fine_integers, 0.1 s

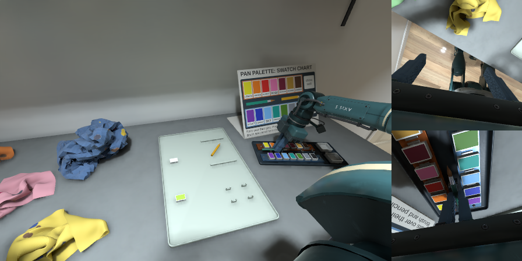R 375 -572 34, 13 22 -97, -85 52 1, 8. L 283 210 283, 0 0 -100, 0 -100 0, 110. Base. Head -30 36. Camera 105 -44 479, 70 -40 -59, -50 -87 0
37451,-57186,3385,-14237,25381,1960,765,28345,20997,28320,31411,27,15,11000,0,0,0,-5230,6290

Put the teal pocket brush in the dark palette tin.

37460,-57176,3385,-14242,25382,1962,2265,28345,20998,28319,31411,28,16,11000,-1,0,-1,-5227,6290
